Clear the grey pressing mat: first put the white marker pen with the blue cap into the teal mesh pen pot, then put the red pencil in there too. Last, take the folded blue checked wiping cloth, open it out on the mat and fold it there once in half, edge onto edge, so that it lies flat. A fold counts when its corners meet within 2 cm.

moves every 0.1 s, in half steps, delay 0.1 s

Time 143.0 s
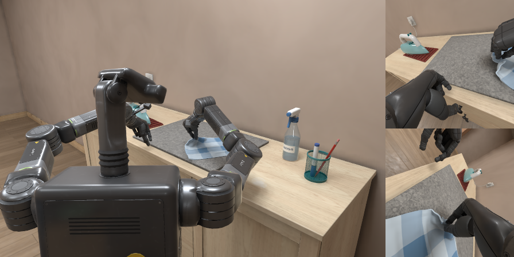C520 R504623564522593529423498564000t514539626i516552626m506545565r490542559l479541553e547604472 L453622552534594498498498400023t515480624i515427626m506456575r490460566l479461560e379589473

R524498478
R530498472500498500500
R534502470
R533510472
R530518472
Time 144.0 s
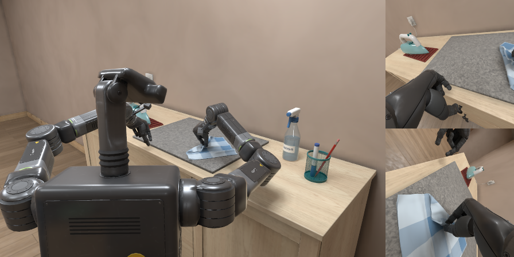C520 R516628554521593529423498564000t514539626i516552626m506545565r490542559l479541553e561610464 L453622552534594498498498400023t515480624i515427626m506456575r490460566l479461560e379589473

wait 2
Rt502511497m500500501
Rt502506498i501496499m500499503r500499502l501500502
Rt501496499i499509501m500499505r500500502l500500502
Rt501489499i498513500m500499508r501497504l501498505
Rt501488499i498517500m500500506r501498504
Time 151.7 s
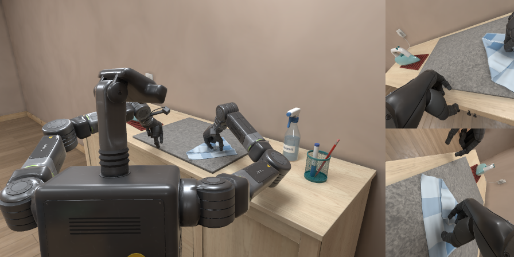C520 R529630547529593523420510559020t515523625i515571625m506544574r490540566l479539559e567608459 L467623546512599497485499401023t515480624i515427626m506456575r490460566l479461560e393584476

hold
hold
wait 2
R498494499t500507500i500494500
R494490501500498500500i500489500
R489486505t500507500i500492500
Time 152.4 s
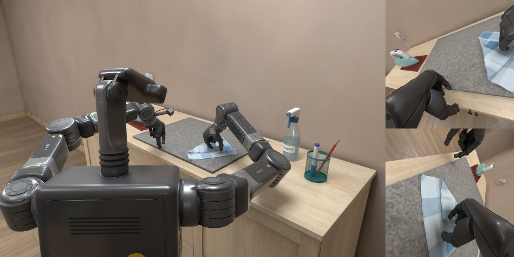C520 R529630547529593523420510559020t515523625i515571626m506544574r490540566l479539559e567608459 L468623546510599497485499401023t515480624i515427626m506456575r490460566l479461560e395584476

R485484507502500501500t500506500i500494500
R481484509502502501500t500503499i500497499
R480484510502504501500t501507498i501492498m500500498r500500499l500500499
R477488511t500502499i500498499m499500500r499500500l500499500
R479492512502502501500t500505499i500495499m500500499r500500499l500500499
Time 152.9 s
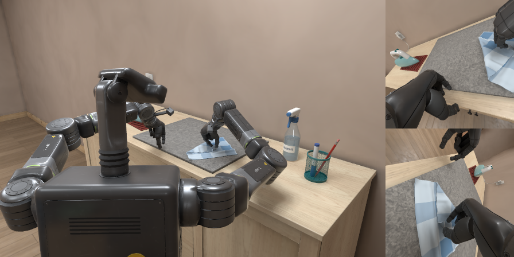C520 R526627549528593524420509559005t515532624i516561625m506544574r490540566l479539559e564607462 L468623546510599497485499401023t515480624i515427626m506456575r490460566l479461560e395584476

R477496511t500508498i501493498m500500497r500500497l500500498
R477500511t501510497i502490497l501500497
R476502509t500496501i499505501m500500502r500500502l500500501
R476504509i499508502r500500502
R481502509l500500502
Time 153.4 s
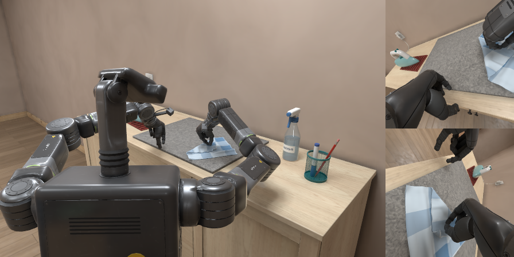C520 R520626553528593524420508560000t516540622i517553623m506544571r490540563l479539557e560606465 L468623546510599497485499401023t515480624i515427626m506456575r490460566l479461560e395584476

R486500505r500500501l500500501
R492498501
hold
hold
hold
R498502499
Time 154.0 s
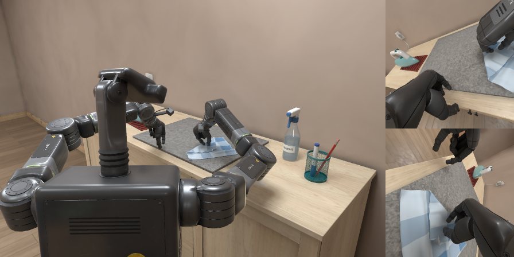C520 R517627555528593524420509560004t515533624i516560625m506544575r490540566l478539559e557606466 L468623546510599497485499401023t515480624i515427626m506456575r490460566l479461560e395584476

R500508500
R500514500501498498500
R500516500
R498512499500498500500
R498506499500498500500
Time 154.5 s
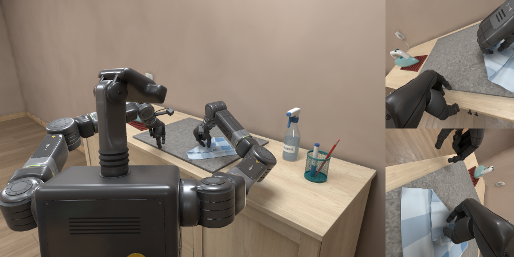C520 R518629555528593524420509559004t515533624i516560625m506544575r490540566l478539559e557608466 L468623546510599497485499401023t515480624i515427626m506456575r490460566l479461560e395584476

hold
R497500498
Ri499501501
hold
Ri499502501
R501500496500500503500t500494500i499510500
R504500495502500507500t500488500i499517500
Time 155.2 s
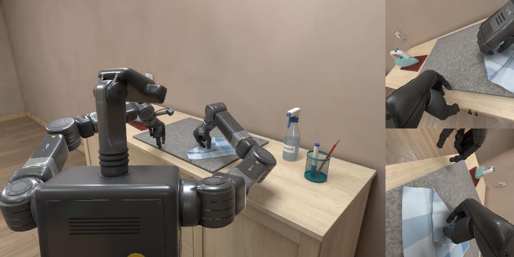C520 R518631555528593525419508558003t515533624i516559625m506544575r490540566l478539559e557608466 L468623546510599497485499401023t515480624i515427626m506456575r490460566l479461560e395584476

R506500495i499519500
R505500494i499516500
R502498494496500495500i500511499
R501498496492500487500i500507500
R500496497489500485500t500503500
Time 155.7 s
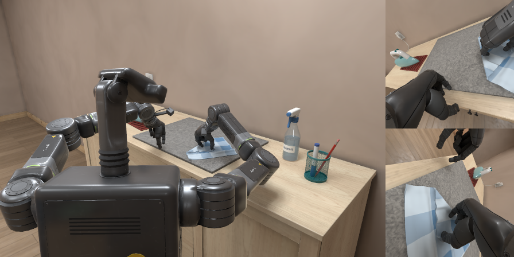C520 R519631554525593525419506558024t515522624i514577625m506544575r490540566l478539559e559609465 L468623545510599497485499401023t515480624i515427626m506456575r490460566l479461560e395584476

R501496496491500488500t500508499i501494500m500500499r500500499l501500499
R504498495493500492500t501513498i502487499m500500497r500500497l501500497
R504500495498500496500t501513498i502484499
Rm500500497r500500497
R501498496t500502500i500496500m500500497r500500497l501500497
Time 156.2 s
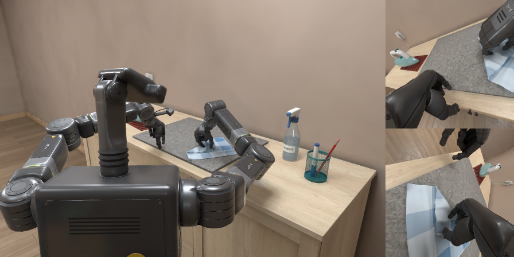C520 R520630554533592520420516558013t516531623i515572624m506544573r490540564l479539558e556606467 L468623546510599497485499401023t515480624i515427626m506456575r490460566l479461560e395584476

Rt499497501i499502501m500500497
Ri499502501m500500497r500501497l500501498
Rt499499501m500500497
Rt500500501m500500499r499502500
Rt499493501m500500501r499501501l500500501
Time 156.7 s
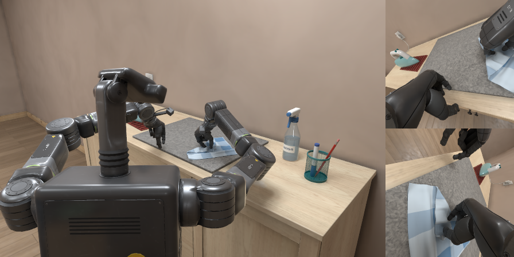C520 R520630553533592520420516558007t515533623i515567625m506544567r491541560l479540554e557606467 L468623546510599497485499401023t515480624i515427626m506456575r490460566l479461560e395584476

Rt499490501i500501500
hold
Rt499491500
hold
Rt499495500
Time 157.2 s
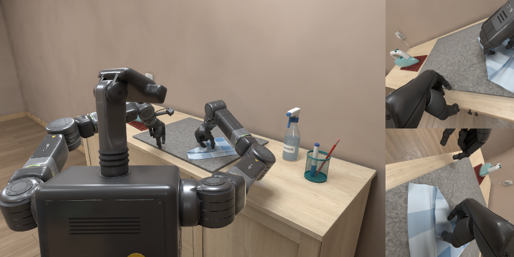C520 R520630553533592520420516558018t514522624i516567625m506544568r490541561l479540555e557606467 L468623546510599497485499401023t515480624i515427626m506456575r490460566l479461560e395584476

hold
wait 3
R500492497t502506500i500501501m500500506r500499505l500499505
R501486496t502505499l500499504
R506478492502500501500t502510499i500495499m500500503r500500502l500500502
R511474488504500505500t501513498i501487497m500500497r500500497l501501497e519490491
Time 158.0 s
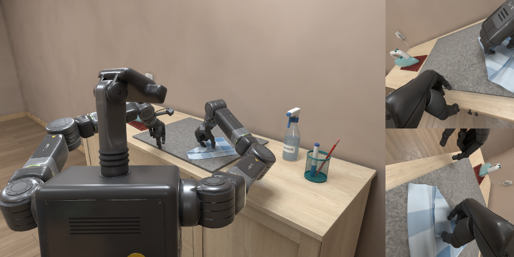C520 R520629553533592520420516558018t515523624i516568625m506544574r490540565l478539559e557606467 L468623546510599497485499401023t515480624i515427626m506456575r490460566l479461560e395584476

R520476483507500510500t501512498m500500497r500500497l501501497
R528480479511500513500t499497501i499505501m500500502r500500502l500500502
R525488479509500512500m500500502r500500502l500499503
R517488483507500510500t499492502i499510502m500500502r500500502
R507494490m500500501r500500502
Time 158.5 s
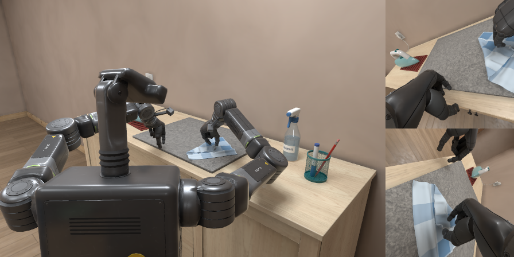C520 R525625550526593526419507558010t515529624i515564625m507543573r490541564l478539559e565606461 L468623546510599497485499401023t515480624i515427626m506456575r490460566l479461560e395584476

hold
Rr500500501
hold
hold
R500506497500500497500
R500516497496500495500
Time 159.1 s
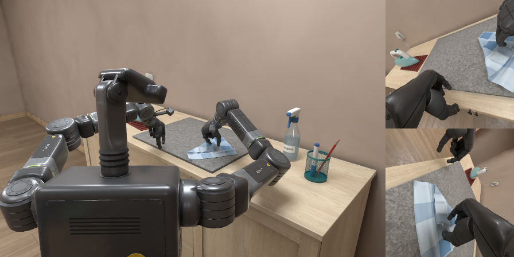C520 R526625549524593527419504558015t515525625i515568625m507543574r490540566l478539559e567607460 L468623546510599497485499401023t515480624i515427626m506456575r490460566l479461560e395584476

R500522497495500494500
R500520497496500495500
R502516497
R504510495500500497500
R505504494
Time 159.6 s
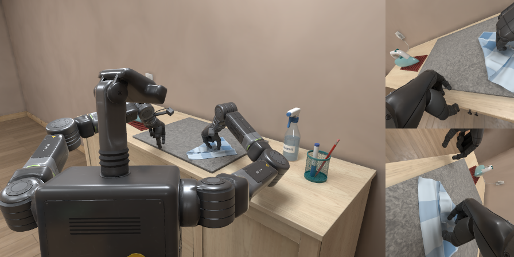C520 R527630549527593524419508558015t515525625i515568625m507543574r490540566l478539559e566608460 L468623546510599497485499401023t515480624i515427626m506456575r490460566l479461560e395584476

R503498492
R505494494
R505492494
R505490494
R503490492
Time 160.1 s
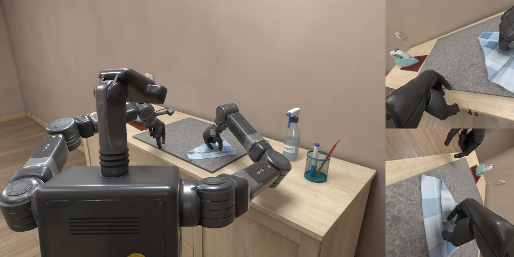C520 R528630548528593524419509558015t515525625i515568625m507543574r490540566l478539559e568609459 L468623546510599497485499401023t515480624i515427626m506456575r490460566l479461560e395584476

R505490494
R506492492
R508492493
R505494494
hold
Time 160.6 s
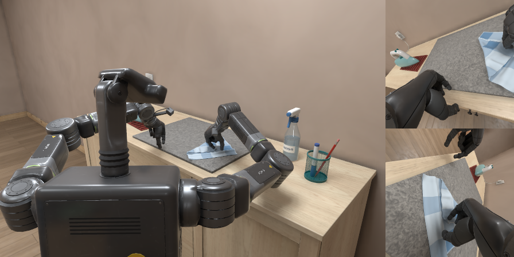C520 R530629546528593524419509558015t515525625i515568625m507543574r490540566l478539559e569608458 L468623546510599497485499401023t515480624i515427626m506456575r490460566l479461560e395584476

R500496497
hold
hold
R497492498t501506500i500496500
R497488498
R492484501502500501500t500506500i500496500
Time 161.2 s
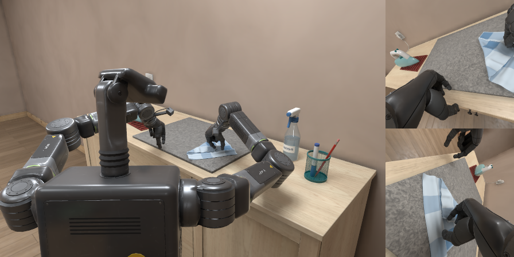C520 R531628546528593524419509558012t515528625i515566625m507543574r490540566l478539559e569608458 L468623546510599497485499401023t515480624i515427626m506456575r490460566l479461560e395584476

R488484506502500504500t500504500i500496500
R481488509504500505500t500501500i500499500
R479494512504500505500t500506498i500494498m500500499r500500499l500500499
R476496512504500505500t500501500i500499500m499500500r500499500l501500500
R478496513504500505500t500505499i500495499r500500499
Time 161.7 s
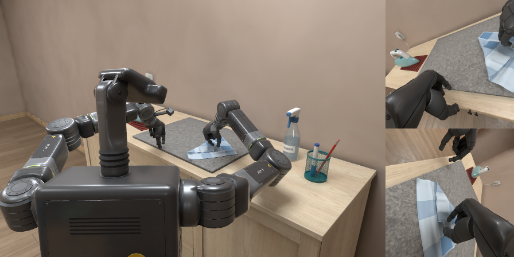C520 R527626548525593526419505558003t515535624i516560624m507543574r490540566l478539559e567608459 L468623546510599497485499401023t515480624i515427626m506456575r490460566l479461560e395584476

R478498513t501508498i501493498m500500497r500500497l501501498
R478502513503500502500t500498501i500500501m500500501r500500501l500500501
R475504514t500496501r500500501l500500501
R478504513m500500502
R480502510
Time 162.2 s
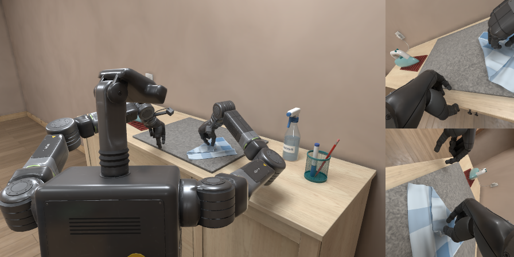C520 R522626552522593528419502558002t515535624i516560626m506543574r490540566l479539559e564608462 L468623546510599497485499401023t515480624i515427626m506456575r490460566l479461560e395584476

R485500507
R493500502
R496498499
hold
hold
R500502497
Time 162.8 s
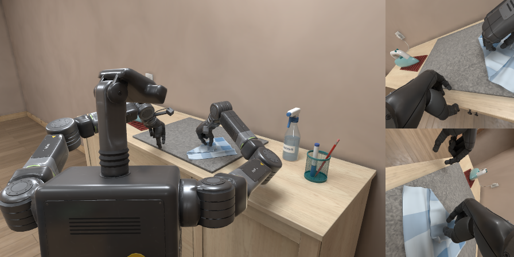C520 R520627554522593528419502558003t515534624i516560626m506543574r490540566l479539560e561608464 L468623546510599497485499401023t515480624i515427626m506456575r490460566l479461560e395584476

R500508497
R500514497498500499500
R500516497
R500512497
R500506497
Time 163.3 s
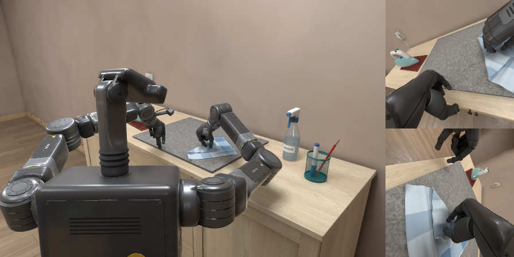C520 R520630554523593527419503558003t515534624i516560626m506543574r490540566l479539560e561610463 L468623546510599497485499401023t515480624i515427626m506456575r490460566l479461560e395584476

hold
hold
R498500499t499492501
hold
Rt499492501
Rt499493500
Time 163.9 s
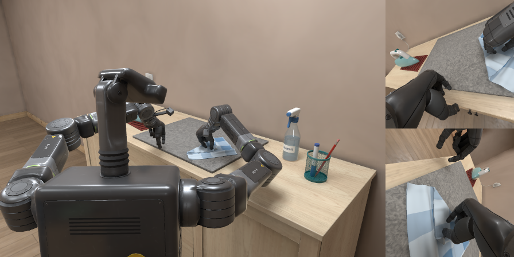C520 R520631554523593528419502558008t515529625i516560626m506543574r490540566l479539560e562610463 L468623546510599497485499401023t515480624i515427626m506456575r490460566l479461560e395584476

Rt499493500
Rt499493500
Rt499493500
Rt499495499
hold
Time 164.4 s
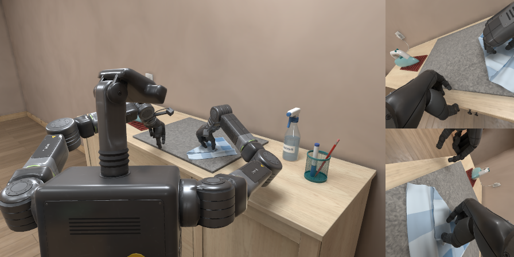C520 R520631554522593528419502558018t513519625i516560626m506543574r490540566l479539560e562610463 L468623546510599497485499401023t515480624i515427626m506456575r490460566l479461560e395584476

hold
hold
hold
Rt501508500
hold
Rt501508500
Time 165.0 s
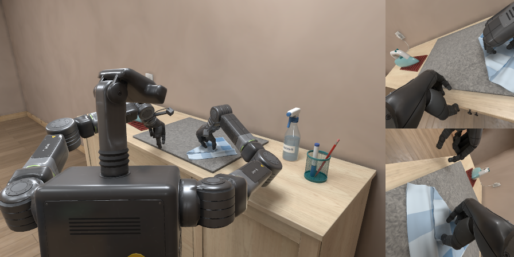C520 R520631554522593528419502558020t513517624i516560626m506543574r490540566l479539560e562610463 L468623546510599497485499401023t515480624i515427626m506456575r490460566l479461560e395584476

Rt501508500
hold
hold
hold
hold
hold
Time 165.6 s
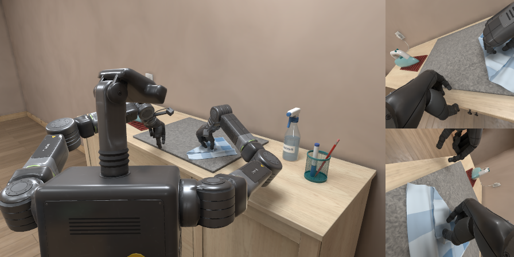C520 R520631554522593528419502558008t514529624i516560626m506543574r490540566l479539560e561610463 L468623546510599497485499401023t515480624i515427626m506456575r490460566l479461560e395584476

R498500496500508500500
R496500495502516501500
R495502496503520500500
R495502496503520500500
R497500498500514500500
hold
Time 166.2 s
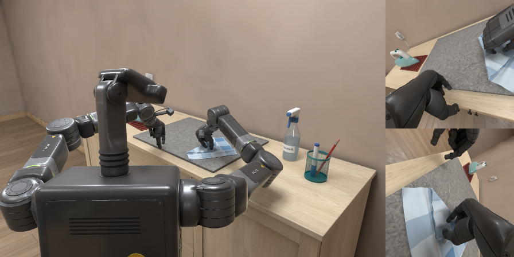C520 R519631554525593526426501568008t514529624i516560626m506543574r490540566l479539560e562611463 L468623546510599497485499401023t515480624i515427626m506456575r490460566l479461560e395584476

hold
Rt500493500
Rt499489501
Rt499489501
Rt498489500
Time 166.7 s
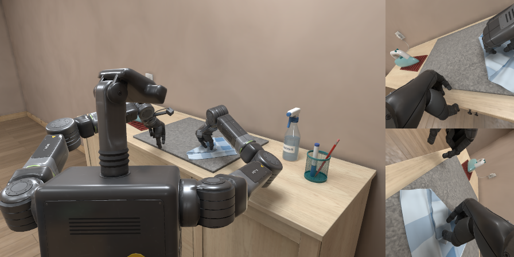C520 R519631554526593525428501570013t514524625i516560626m506543574r490540566l479539560e562611463 L468623546510599497485499401023t515480624i515427626m506456575r490460566l479461560e395584476

Rt498490500
Rt499490499
hold
hold
Rt500499500
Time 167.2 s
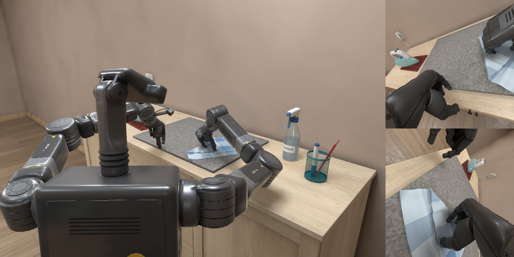C520 R519631554526593525428501570028t512509625i516560626m506543574r490540566l479539560e562611463 L468623546510599497485499401023t515480624i515427626m506456575r490460566l479461560e395584476

hold
Rt500501500
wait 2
Rt499496501
Rt499496501
Rt499496501
Rt499494500
Rt499493500
Rt498493499
Rt499494499
hold
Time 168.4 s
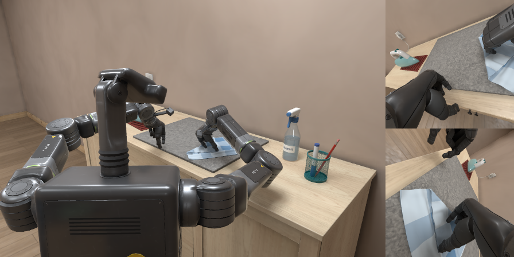C520 R519631554526593525428501570039t510498625i516560626m506543574r490540566l479539560e562611463 L468623546510599497485499401023t515480624i515427626m506456575r490460566l479461560e395584476

hold
R500502497503500502500
R501502496505500506500
R501502496507500508500i500501500
R501500496507500508500
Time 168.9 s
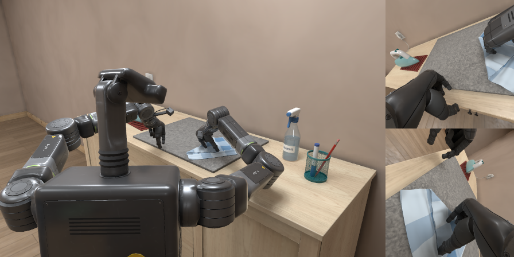C520 R520631553523593528428497570043t509494624i516560626m506543574r490540566l479539560e563612462 L468623546510599497485499401023t515480624i515427626m506456575r490460566l479461560e395584476

R500500497
hold
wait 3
R498496499t506503500i499507500
R500490497t506509500
R500482497t506510500
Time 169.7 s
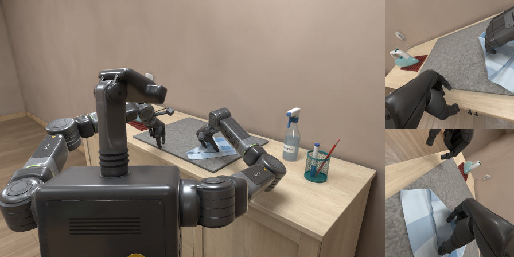C520 R520631553521593530428494570043t509494624i516560626m506543574r490540566l479539560e564613460 L468623546510599497485499401023t515480624i515427626m506456575r490460566l479461560e395584476

R504476495t503511500e504486501
R510478490500498500500t501511500e510482497
R516484485498496496500t500512500e512488494
R520486483498494496500t500513500
R521488481497494498500t500513500
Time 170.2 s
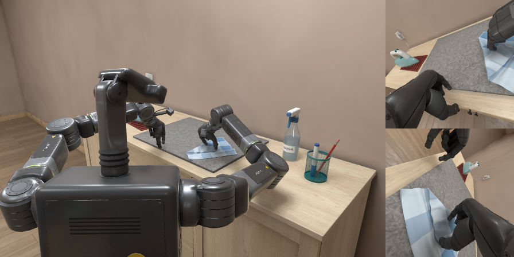C520 R522627552521593530427495569029t515511625i515567626m506543574r490540566l479539560e566610460 L468623546510599497485499401023t515480624i515427626m506456575r490460566l479461560e395584476

R523488482497494498500t500505500i500498500
R520490483495494496500t500504499i501492498m500500499r500500499l500500499
R518492486496494495500t500502500i500501500m499500500r500500501l501500500
R513492489t500501500i500501500m500500501r500500501l501500500
R505494494t500505499i500499499m500500499r500500499l500500499
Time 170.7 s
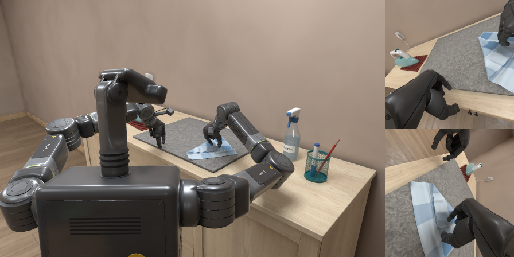C520 R527625548522593528424499565016t515522624i516562625m506543574r490540566l479539559e569609457 L468623546510599497485499401023t515480624i515427626m506456575r490460566l479461560e395584476

Rt500502500i500503500m501500500r500500499l500500501
Rt500503500i500500499l499500500
Rt500506499i500497499m500500499r500500499l500500499
Rt501510498i501490498m500500497r500500497l501500497
R498500499500498500500t501510497i502490498l501501497
